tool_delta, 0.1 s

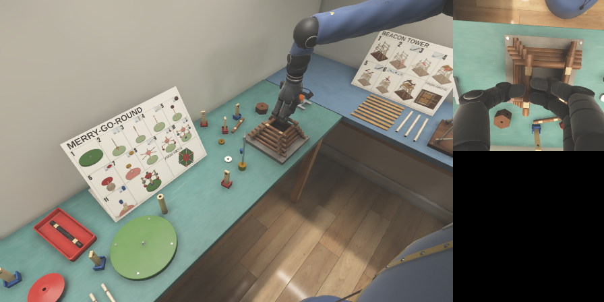R 255 677 842, 0 100 0, -69 0 -72, 7, tips 0 -17 159, 15 12 160, -15 12 160. Base. Camera 783, 1 72 69, 100 -1 0

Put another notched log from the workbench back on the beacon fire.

R500500503500500500493t500506497i500495498m500495498
